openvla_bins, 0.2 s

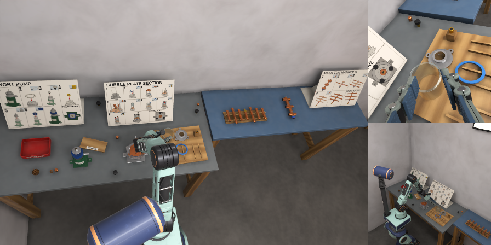R -111 76 1603, 37 -12 92, 73 65 -21, 42. Base. Camera 1598, 18 -47 -86

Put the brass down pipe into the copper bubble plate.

160 122 148 130 125 121 77 128 128 128
